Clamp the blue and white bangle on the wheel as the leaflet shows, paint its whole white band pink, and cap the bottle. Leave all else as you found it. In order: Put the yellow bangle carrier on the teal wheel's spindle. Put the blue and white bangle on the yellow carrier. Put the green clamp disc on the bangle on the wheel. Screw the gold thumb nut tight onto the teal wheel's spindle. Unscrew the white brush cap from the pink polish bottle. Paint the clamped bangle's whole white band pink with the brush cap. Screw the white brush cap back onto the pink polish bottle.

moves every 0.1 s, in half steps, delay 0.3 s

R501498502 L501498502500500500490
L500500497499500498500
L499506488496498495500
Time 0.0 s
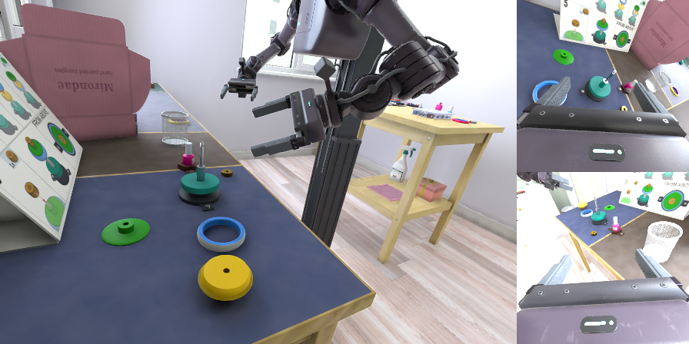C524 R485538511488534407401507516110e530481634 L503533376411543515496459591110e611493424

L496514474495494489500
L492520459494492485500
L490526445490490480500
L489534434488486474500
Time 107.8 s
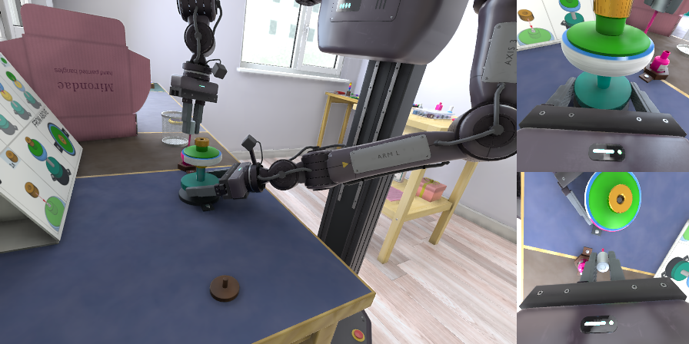C524 R463549413496599485436486424018e459444487 L473575393407531520522500598089e601517357

R491522546510500497500
R495518524506500498500
R500514507
R503508500
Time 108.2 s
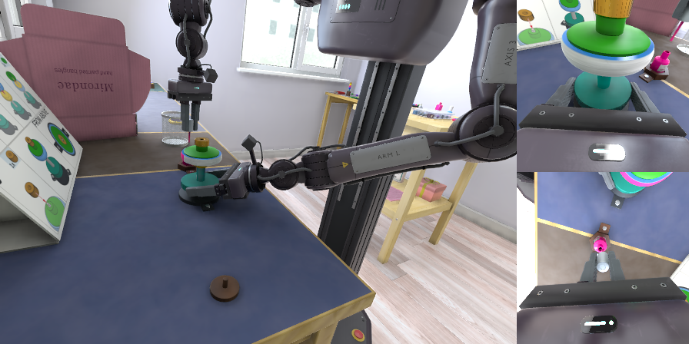C524 R459553430500600497435498424018e461444494 L473575393407531520521500598089e601518357

hold
hold
R503500500
R503504498
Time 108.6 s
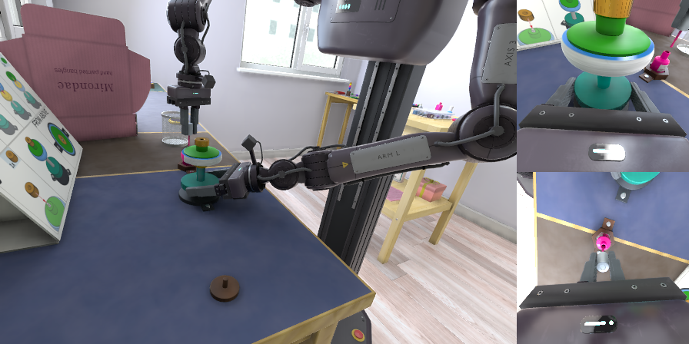C524 R459556432501600499435500424018e461446494 L473575393407531520521500598089e601518357

R503512498
R502518499
R502524499
R502528499500500500500
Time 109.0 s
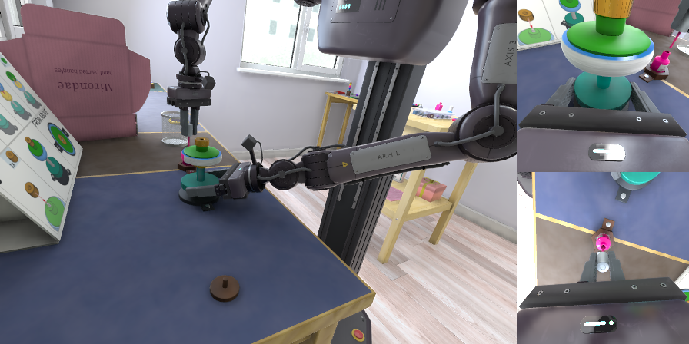C524 R459557431501600499435500424018e461446494 L473575393407531520521500598089e601518357

R503526500
R503522500
R503516500
R503510498
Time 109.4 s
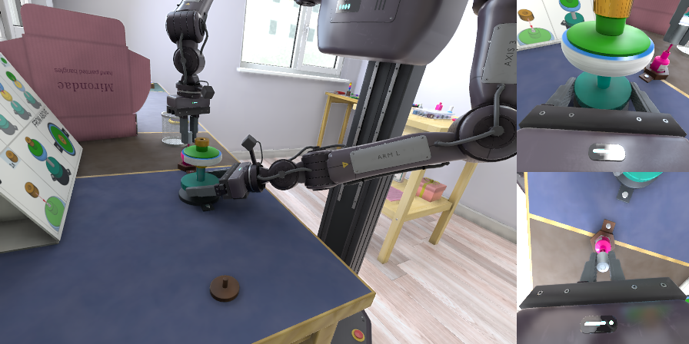C524 R459563431501600499435500424018e460448491 L473575393407531520521500598089e601518357

hold
R503500500
hold
hold
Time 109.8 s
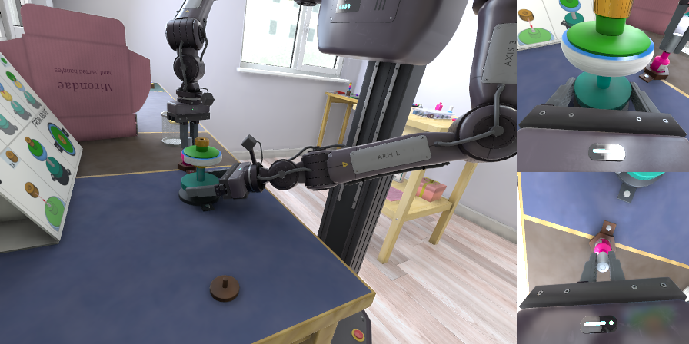C524 R459566431501600499435500424018e460450490 L473575393407531520521500598089e601518357

R502490499
R502480499
R503466500
R503456500
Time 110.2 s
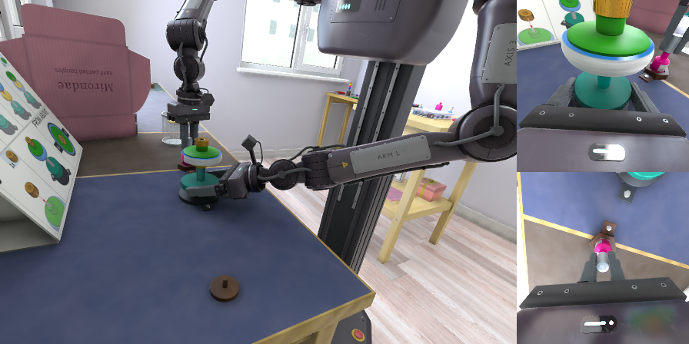C524 R459566431501600499435500424018e460450490 L473575393407531520521500598089e601518357

R502450496
R502452489503500500500
R501460464506500501500
R501472437508500501500
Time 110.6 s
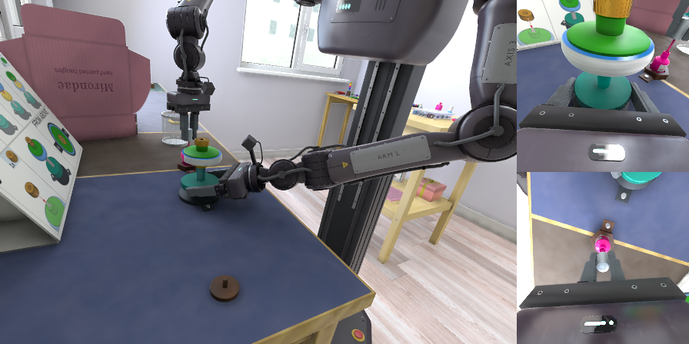C524 R459559431501600499435500424018e461448492 L473575393407531520521500598089e601518357

R499482414511498502500
R499488400514498502500
R501490396514500502500
R503490396514500502500
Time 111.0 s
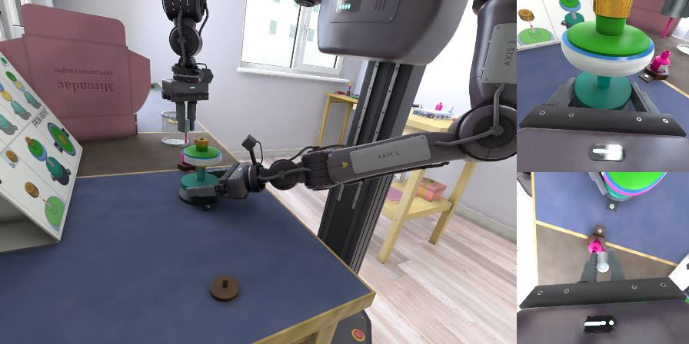C524 R458551421500600504435503424018e459444485 L473575393407531520521500598089e601518357

R513492402514498502500
R525494408511498502500e539494373
R534494431508500504500e540488399
R537494453506500505500e531494430
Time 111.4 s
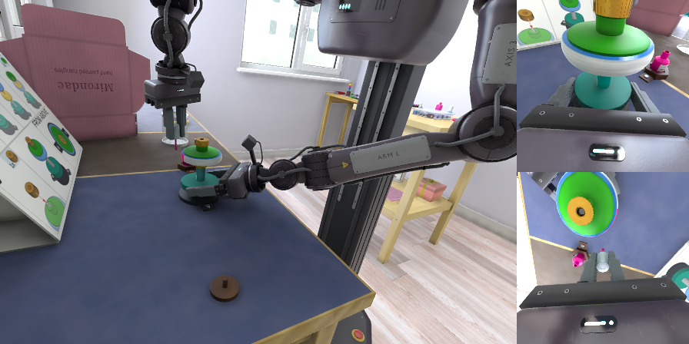C524 R458549398499599515436511424018e458445456 L473575393407531520521500598089e601518357

R532498479502498503500e519500464
R522500494500498503500e508498484
R516500498498500504500e508490487
R516498498498500504500e509490486
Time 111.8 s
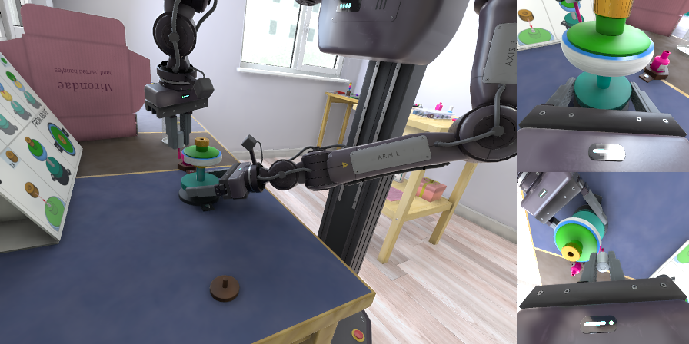C524 R465548383497598521436514425018e466444434 L473575393407531520522500598089e601518357

R516498498498500504500
R516500498500500503500
R517498500500500503500
R517498500500500503500
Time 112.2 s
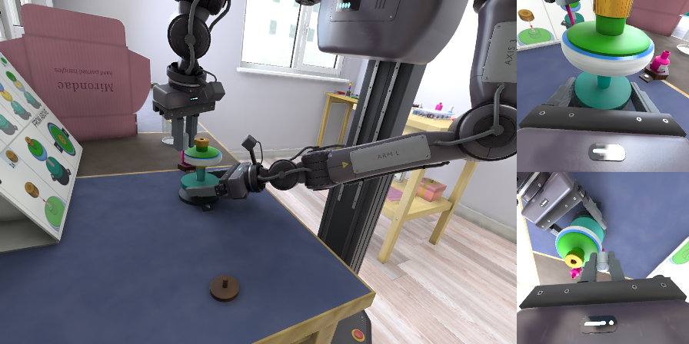C524 R468548382492598519436509424018e468441431 L473575393407531520521500598089e601517357

R516498501500500503500
R516500501497500502500
R517500503497500502500
R515498504498500504500
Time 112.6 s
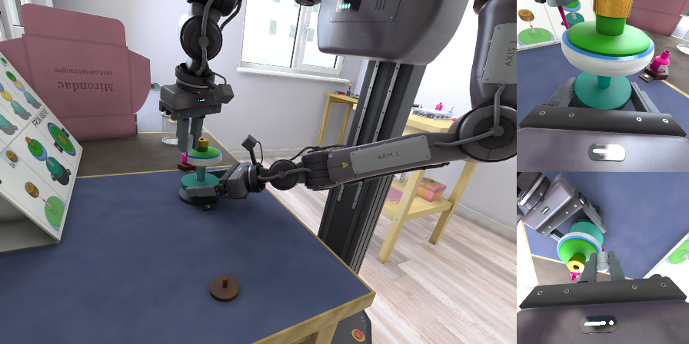C524 R470548380488598517435506424018e468441430 L473575393407531520521500598089e601518357

R515498504498500504500
R515498504497500502500
R514500505497500502500
R515500507497500502500
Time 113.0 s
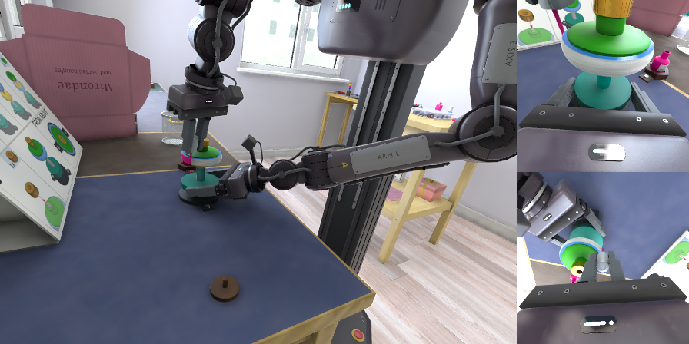C524 R473548379484598514435500424018e468441430 L473575393407531520521500598089e601518357

R516498505497500502500
R515498507498502501500
R513498508497500502500
R513500508497500502500
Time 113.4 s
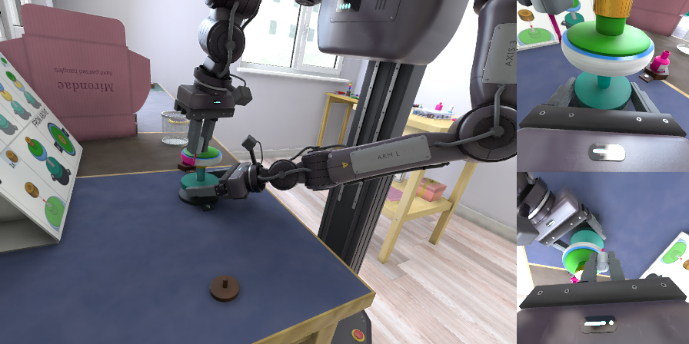C524 R475548379481598510436496424018e468441431 L473575393407531520521500598089e601518357

R513500508496500501500
R514498509496500501500
R511498509496500501500
R511498509496500501500e494508509
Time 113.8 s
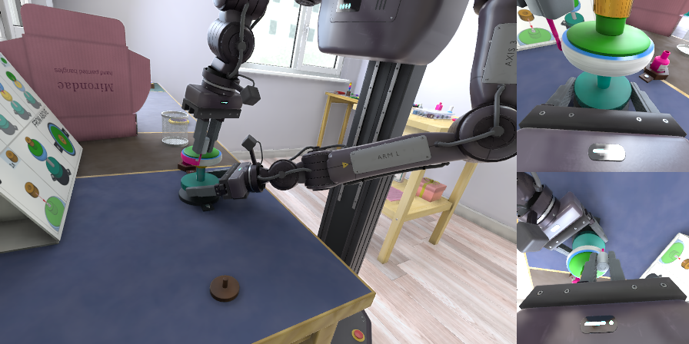C524 R478548379480598507436492424018e468441431 L473575393407531520521500598089e601518357

R510498510496500501500e494510509
R510500510496500501500e494510509
R509500509e498502504
R506498508498500501500e500500500
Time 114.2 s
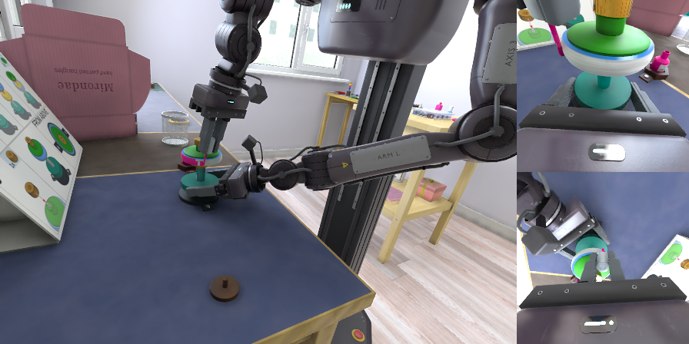C524 R480548380479598502436488424018e466441434 L473575393407531520521500598089e601518357

R502498506e500500500
Re500504497
hold
hold
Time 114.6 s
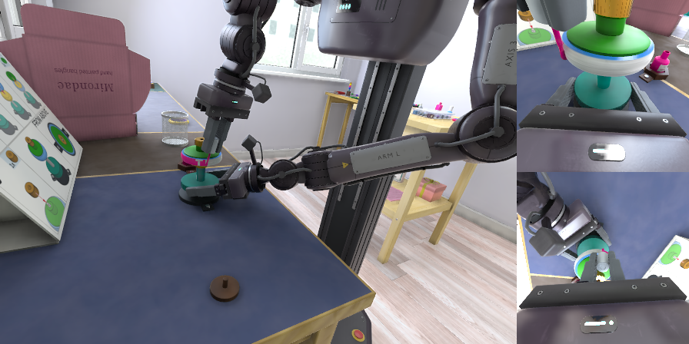C524 R482548381479598499436485425018e466441435 L473575393407531520521500598089e601518357

R498498504504500495500
R497498502505500489500
R494498502509500481500
R491496501511500475500
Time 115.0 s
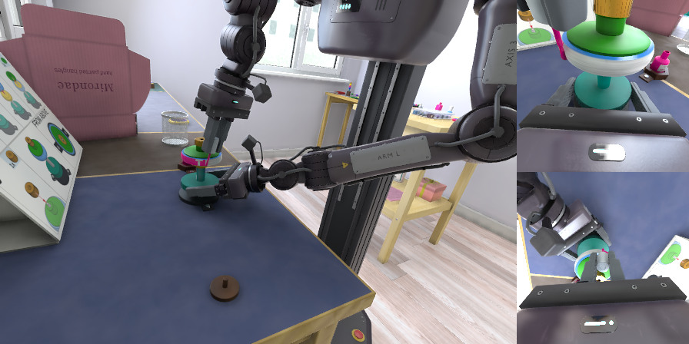C524 R482548381479598499436486424018e466441435 L473575393407531520521500598089e601518357

R486496501510500470500
R483498500510500470500
R483498500509502471500
R481498501507502475500
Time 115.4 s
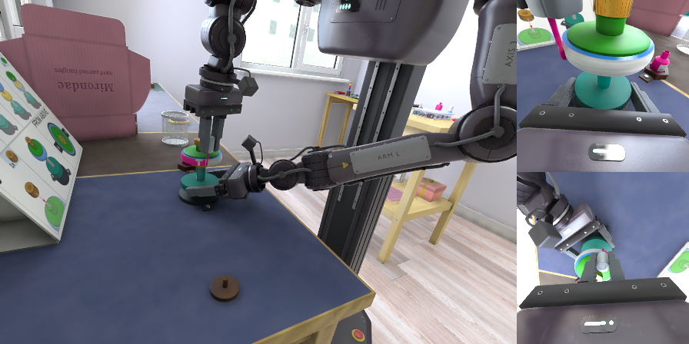C524 R480548380496600506435501424018e464442438 L473575393407531520522500598089e601518357

R482498503501502482500
R486500505499502488500
R488500507498500494500
R488498507498500497500
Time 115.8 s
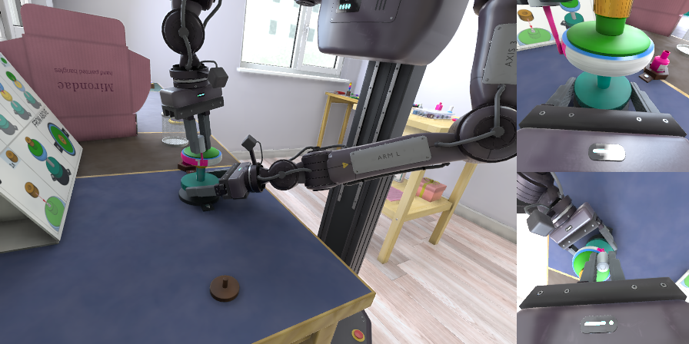C524 R477548379517598510436519425018e464444438 L473575393407531521522500598089e601518357

R486498508496502498500
R487500509497502500500
R490500510497500500500
R490498510497500500500
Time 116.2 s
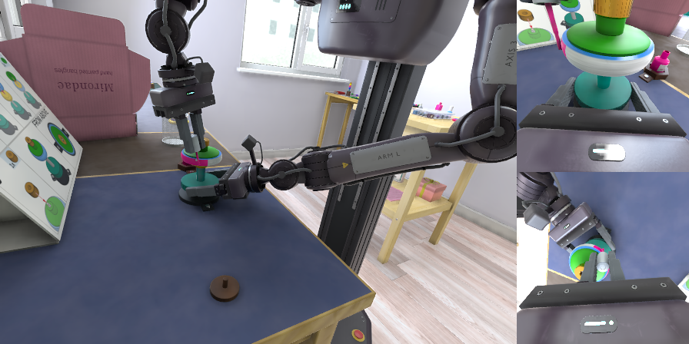C524 R474548379522597507437519425018e463445441 L473575393407531521522500598089e601518357

R488498511497500500500
R489498513496500501500
R492500513496500501500
R492500513497500500500
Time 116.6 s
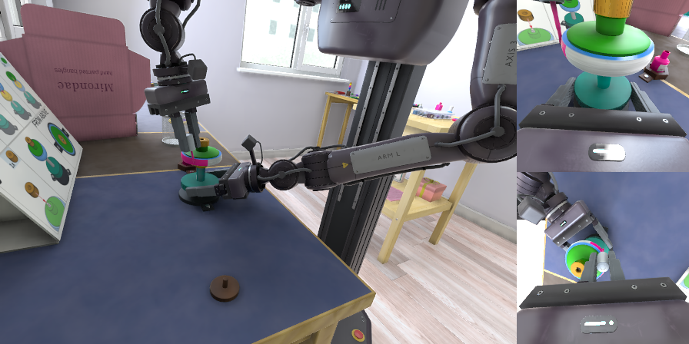C524 R471548380523597502436517425018e461446445 L473575393407531521522500598089e601518357

R492500513497500500500
R492500516496500501500
R493498515496500501500
R495498516498500501500
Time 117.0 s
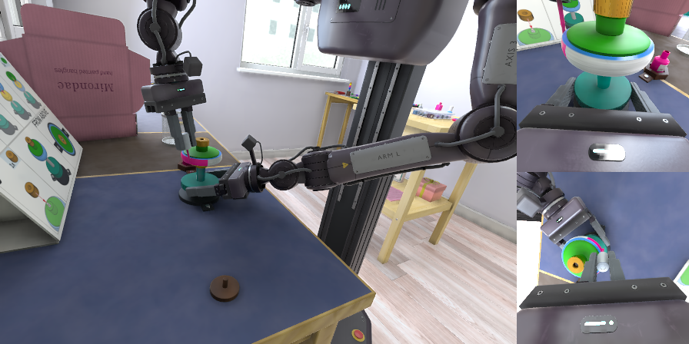C524 R469548381523597497436513424018e460446449 L473575393407531521522500598089e601518357

R495498516498500501500
R495500516497500500500
R497500517496498501500
R497500517497498502500
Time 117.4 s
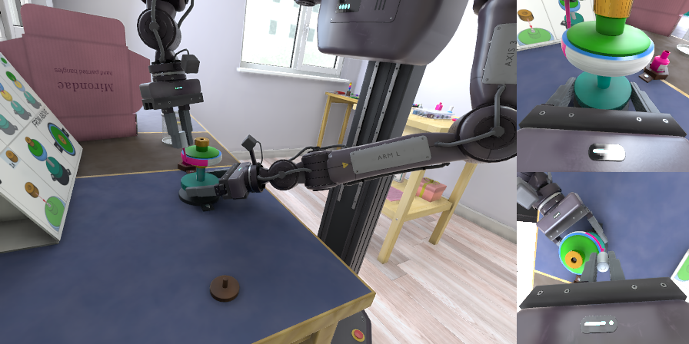C524 R467548383522597492435509424018e459446454 L473575393407531521522500598089e601518357

R497500517498500501500
R497498517498500501500
R490498517498498501500
R481498521500498503500
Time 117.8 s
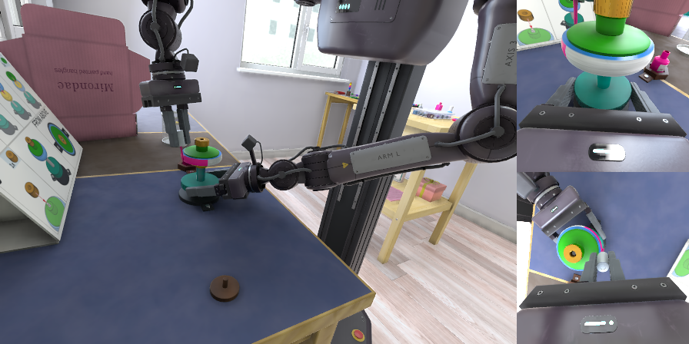C524 R465548385520597488435504424018e458446459 L473575393407531521522500598089e601518357

R471498536502500506500
R467500554504500509500
R477504574505500511500
R490506589507500510500
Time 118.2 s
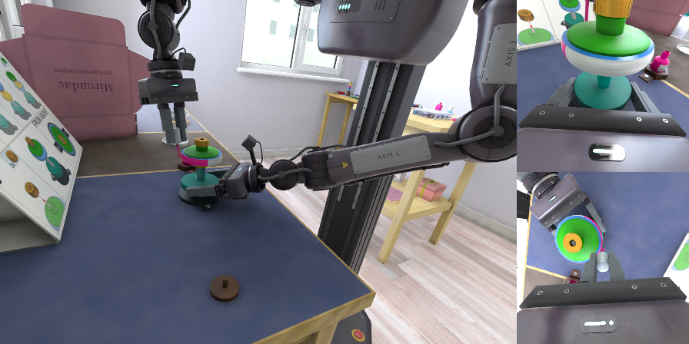C524 R461548389518597487435502424018e457445463 L473575393407531520522500598089e601518357

R502506595508500511500
R506506597508500511500
R509508597510500510500
R510510592510500510500
